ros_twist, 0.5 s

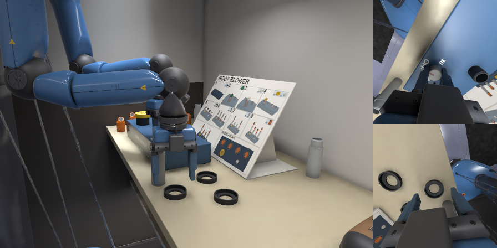R 369 -294 51, 1 0 -100, -100 5 -1, 78. L 384 -42 82, 0 0 -100, 83 56 0, 31. Base. Camera 239 -887 330, 25 94 -24, 97 -26 1

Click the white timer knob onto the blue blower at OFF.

right_twist: {linear: {x: 0.000, y: 0.000, z: 0.000}, angular: {x: 0.00, y: 0.00, z: 0.00}}
right_gripper: {position: 0.078}
left_twist: {linear: {x: 0.000, y: 0.001, z: 0.019}, angular: {x: 0.00, y: 0.00, z: 0.00}}
left_gripper: {position: 0.019}
cmd_vel: {linear: {x: 0.000, y: 0.000}, angular: {z: 0.000}}
